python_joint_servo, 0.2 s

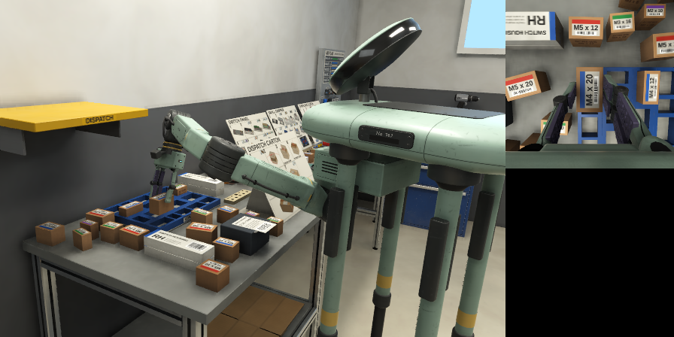R joints -72 114 85 91 82 106 -125, 682 286 118, -10 32 -94, 96 30 0, 41. Torso joints 592. Base. Camera -405 926 553, 70 -67 -26, -68 -73 4
arm.servo_j([-1.260, 1.986, 1.483, 1.586, 1.437, 1.850, -2.180])
arm.gripper.move(0.041)
torso.move(0.592)
base.move(0.000, 0.000, 0.000)

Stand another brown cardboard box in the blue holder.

arm.servo_j([-1.263, 1.965, 1.502, 1.609, 1.454, 1.828, -2.196])
arm.gripper.move(0.033)
